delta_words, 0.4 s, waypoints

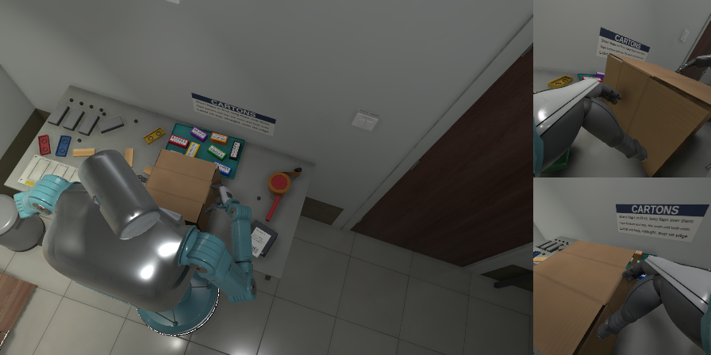R -111 1563 583, -68 74 2, 15 12 98, 96, tips 15 -12 123, 21 106 124, 4 106 126. L -424 1657 636, 79 50 -34, -44 8 -89, 96, tips 15 12 123, 22 -106 124, 4 -106 125. Base. Camera 1758, 7 91 40, 100 -8 0

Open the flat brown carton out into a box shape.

R down 1 tipaway 0t501500500i499498501m500500500 L right 20 up 14 away 5 tipnear 8 ccw 8 tipright 13t500500500i500500500m500500500 B500500500
